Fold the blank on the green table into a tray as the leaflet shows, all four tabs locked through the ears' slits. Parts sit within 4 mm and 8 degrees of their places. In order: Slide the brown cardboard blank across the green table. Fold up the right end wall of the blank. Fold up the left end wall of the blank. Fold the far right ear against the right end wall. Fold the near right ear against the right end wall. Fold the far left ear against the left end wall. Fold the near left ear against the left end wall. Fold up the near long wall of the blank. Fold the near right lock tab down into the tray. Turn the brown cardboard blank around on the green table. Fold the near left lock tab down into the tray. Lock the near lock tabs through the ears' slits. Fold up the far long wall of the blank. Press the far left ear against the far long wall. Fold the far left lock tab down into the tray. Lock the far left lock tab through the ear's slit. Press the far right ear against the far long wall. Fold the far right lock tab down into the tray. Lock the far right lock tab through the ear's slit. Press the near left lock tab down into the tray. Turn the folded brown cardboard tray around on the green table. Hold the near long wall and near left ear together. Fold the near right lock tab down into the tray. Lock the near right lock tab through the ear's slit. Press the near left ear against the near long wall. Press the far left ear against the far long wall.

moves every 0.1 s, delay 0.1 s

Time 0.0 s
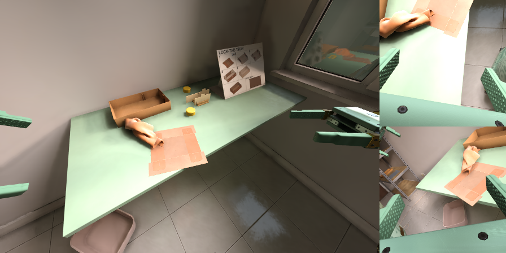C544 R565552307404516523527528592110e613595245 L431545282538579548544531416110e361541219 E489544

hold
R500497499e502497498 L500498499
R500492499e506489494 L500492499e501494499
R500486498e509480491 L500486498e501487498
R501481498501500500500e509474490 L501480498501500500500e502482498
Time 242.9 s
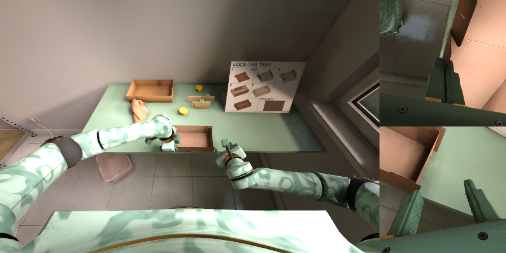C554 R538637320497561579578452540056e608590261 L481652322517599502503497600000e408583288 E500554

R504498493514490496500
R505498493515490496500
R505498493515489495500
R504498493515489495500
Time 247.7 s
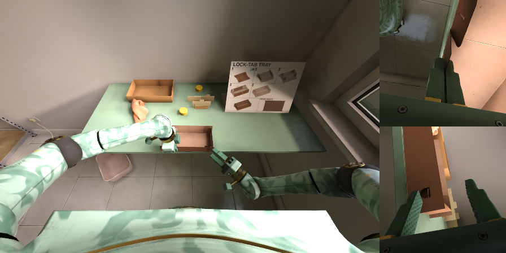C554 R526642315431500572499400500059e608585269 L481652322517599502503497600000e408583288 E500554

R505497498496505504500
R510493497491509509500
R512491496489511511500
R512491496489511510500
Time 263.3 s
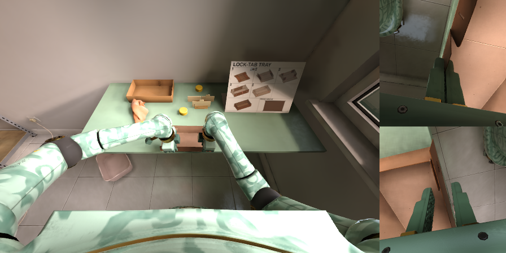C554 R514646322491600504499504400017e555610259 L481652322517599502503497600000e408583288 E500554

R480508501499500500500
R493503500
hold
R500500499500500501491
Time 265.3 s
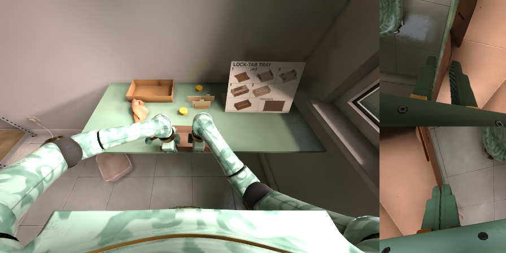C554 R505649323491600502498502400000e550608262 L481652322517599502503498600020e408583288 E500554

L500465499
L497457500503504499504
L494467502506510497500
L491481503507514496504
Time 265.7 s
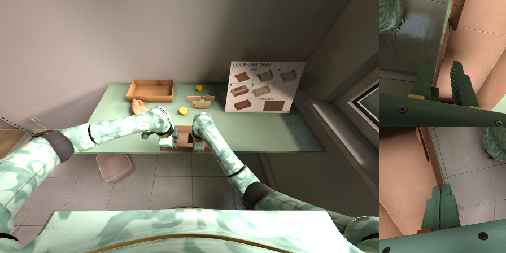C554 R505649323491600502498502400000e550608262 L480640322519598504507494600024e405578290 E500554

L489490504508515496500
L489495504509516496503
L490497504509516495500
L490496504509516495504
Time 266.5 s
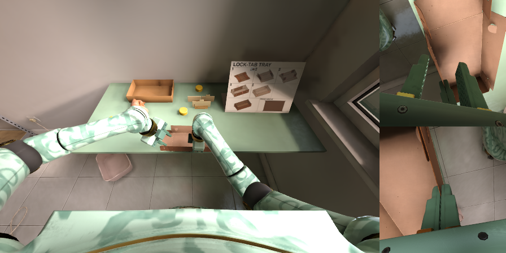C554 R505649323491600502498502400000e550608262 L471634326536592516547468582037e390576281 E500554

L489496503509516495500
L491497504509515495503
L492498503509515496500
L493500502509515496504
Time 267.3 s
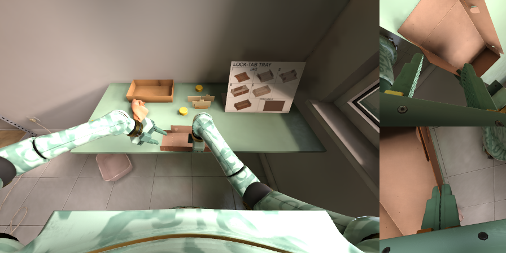C554 R505649323491600502498502400000e550608262 L465634327556581516570443543052e381574272 E500554

L495503500509515496500
L495504500509516495504
L495504500509516495500
L495506500509515496503
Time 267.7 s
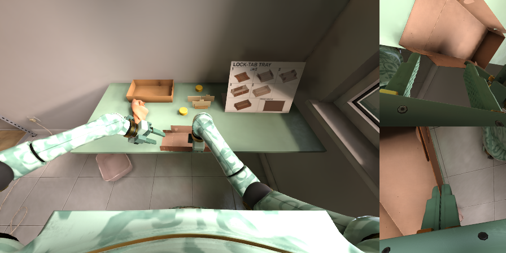C554 R505649323491600502498502400000e550608262 L462636327565575512573434519059e380575269 E500554

L495511499509514496500
L497516499507511497500
L499520500
L500517500
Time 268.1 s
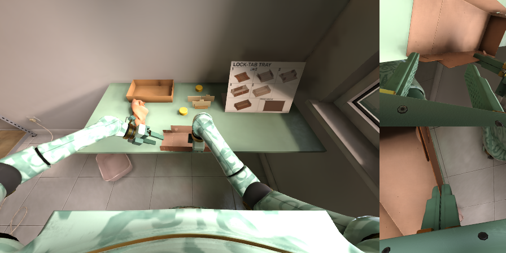C554 R505649323491600502498502400000e550608262 L461641327571570507571429498062e382578268 E500554

L500509500500500500500
hold
hold
hold
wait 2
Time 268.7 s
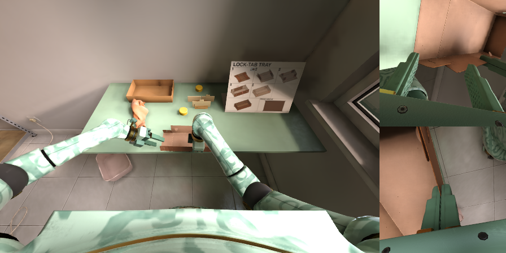C554 R505649323491600502498502400000e550608262 L461645327571570507571429498062e383581268 E500554

L500499500
hold
L500499500
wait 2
L504505496
L508510492
L510508494
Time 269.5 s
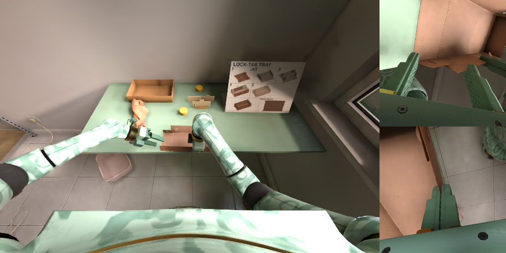C554 R505649323491600502498502400000e550608262 L461646327571570507571429498062e384581267 E500554

L510502498
L508498499500500502500
L507494499500500504500
L507492499500501505500
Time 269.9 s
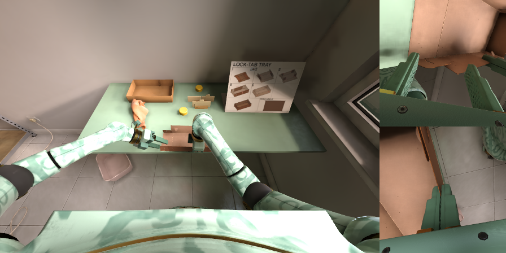C554 R505649323491600502498502400000e550608262 L465648325570571507571430498062e385583268 E500554

L508492499500501506500
L511491499500500507500
L512491499500500508500
L514492499500500508500
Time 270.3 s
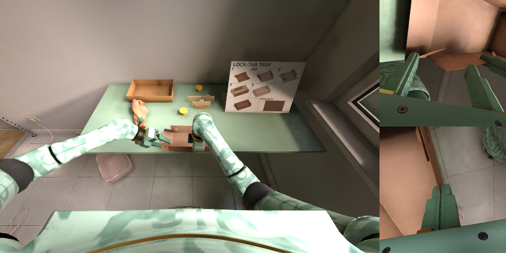C554 R505649323491600502498502400000e550608262 L468644325563577507577437498062e386580271 E500554

L515494499500500508500
L517495498500500508500
L516497498500500508500
L510499499
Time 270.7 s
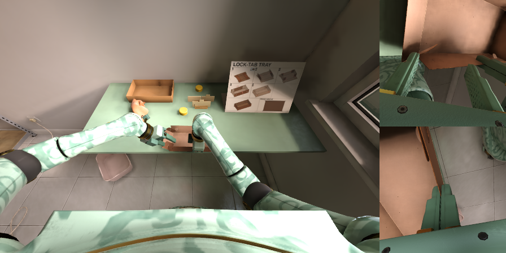C554 R505649323491600502498502400000e550608262 L474641325554584508584446498062e389579277 E500554

hold
hold
hold
hold
L497496500
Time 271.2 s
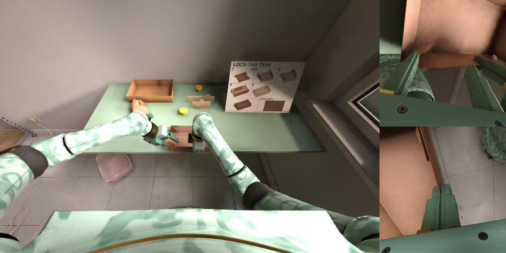C554 R505649323491600502498502400000e550608262 L477641325550586508587450498062e392579279 E500554

L493493502500501501493
L488494513500500503500
L484500525500500505492
L479512529502499508500
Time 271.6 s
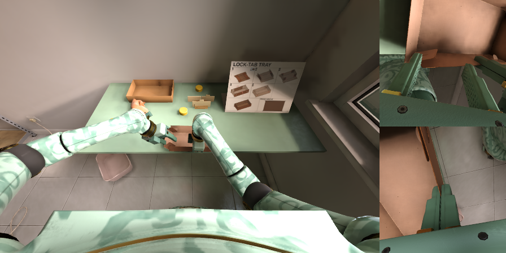C554 R505649323491600502498502400000e550608262 L474639327548587508588452497055e391577280 E500554

L478522524505498510495
L487526514504498509500
L500524506502499507495
L509515502501499507500
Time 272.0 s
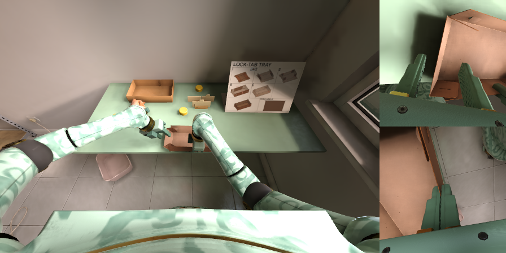C554 R505649323491600502498502400000e550608262 L467647337537592512593463497045e394578283 E500554

L512505500501500508492
L511500499501500510500
L509501499500500513490
L508502500500500514500
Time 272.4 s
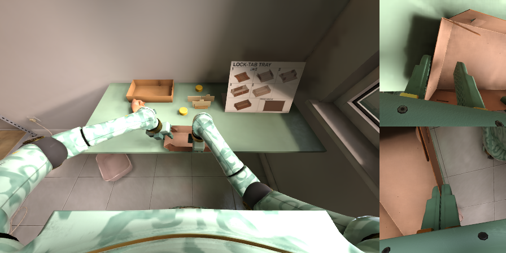C554 R505649323491600502498502400000e550608262 L471651338526596514596474497032e401580287 E500554

L506503500500500514490
L505503500500500512500
L504503500500500510495
L503502500500500507500
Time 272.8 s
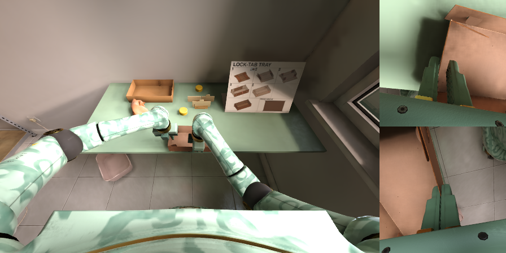C554 R505649323491600502498502400000e550608262 L473652338508599514600493497012e410579292 E500554

L501501500500500504495
L499500500
hold
L499500499
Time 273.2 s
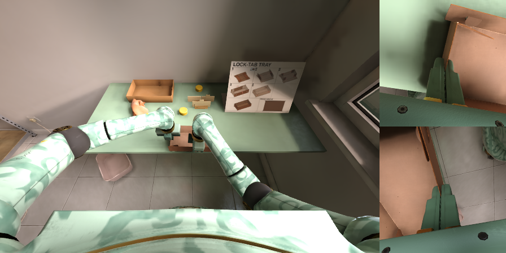C554 R505649323491600502498502400000e550608262 L474652338501599514600500497000e414579294 E500554

L500500499500500500514
hold
hold
hold
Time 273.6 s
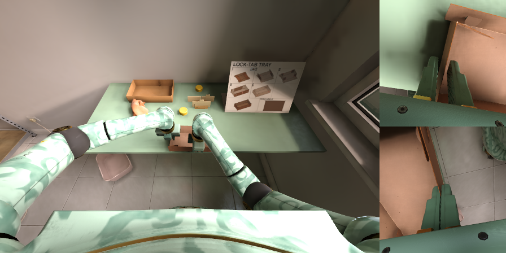C554 R505649323491600502498502400000e550608262 L474653338501599514600500497014e414579294 E500554

L500499500501500500526
hold
hold
hold
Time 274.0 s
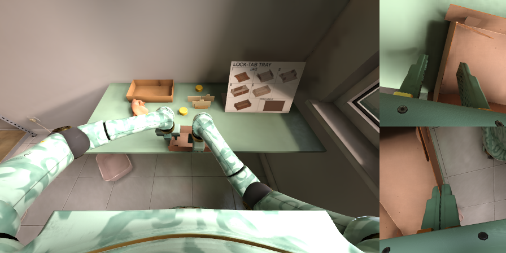C554 R505649323491600502498502400000e550608262 L474652338501599515600500497040e413579294 E500554

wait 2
L499495504492500500510
L500491508485500500500
L501492516489500500500
L501496521
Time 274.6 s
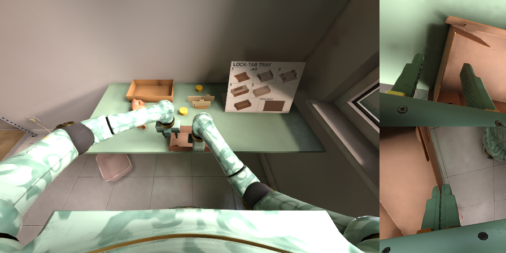C554 R505649323491600502498502400000e550608262 L474650340500600502600500497050e417577296 E500554

L501498521
L501499517
L500499510
L500499501
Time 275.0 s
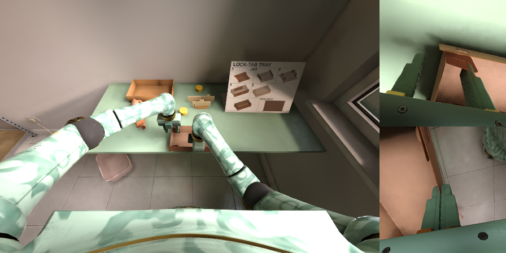C554 R505649323491600502498502400000e550608262 L474650349500600500600500497050e424575299 E500554

L499500487
L499500473e480501495
L499500464
L499500460
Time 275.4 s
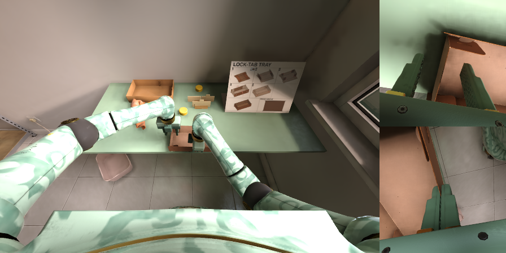C554 R505649323491600502498502400000e550608262 L474650342500600501600500497050e420575298 E500554

L499501464499500500500
L499501471
L499500479
L499500485
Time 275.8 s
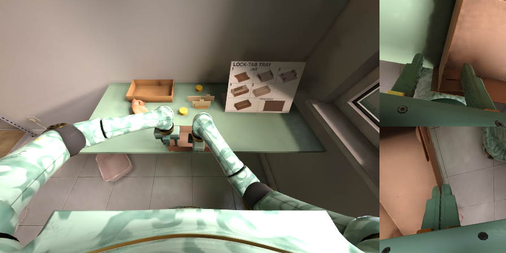C554 R505649323491600502498502400000e550608262 L473650328500600501600500497050e412577295 E500554

L500500491
L500500498
L501500507
L501500514
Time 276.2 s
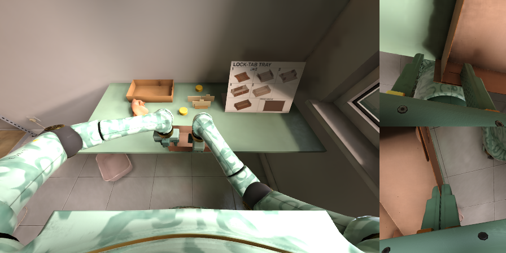C554 R505649323491600502498502400000e550608262 L473650326500600501600500497050e410577294 E500554

L500499511
L500499504
hold
hold
L499479499502501501500
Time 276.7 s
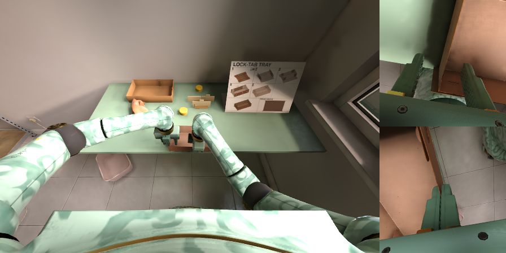C554 R505649323491600502498502400000e550608262 L473650329500600500600500497050e412577295 E500554

L498462498505503502500
L496469497509506503500
L493488496512509504503
L492498495513511504500
